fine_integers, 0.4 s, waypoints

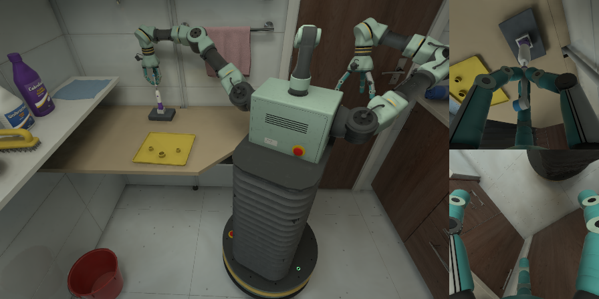R 334 -170 289, -24 -17 -96, 63 72 -29, 142, tips 0 -82 147, 71 41 147, -71 41 147. L 114 795 223, 0 -1 -100, 85 52 0, 6, tips 0 11 146, 9 -5 147, -11 -6 146. Base. Camera -754 -175 768, 65 40 -64, 51 -86 -2
33439,-16992,28899,-10596,-27563,3717,14210,0,-8182,14668,7071,4081,14673,-7071,4081,14674,11429,79512,22333,15371,27359,-69,588,0,1057,14623,873,-507,14666,-1068,-580,14621,0,0,0

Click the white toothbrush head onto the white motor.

33411,-16972,28874,-10593,-27588,3690,14210,0,-8180,14669,7068,4079,14675,-7068,4079,14675,11447,79469,20563,15414,27288,-248,0,0,-204,13959,-744,386,13633,453,388,13624,99,-37,-7
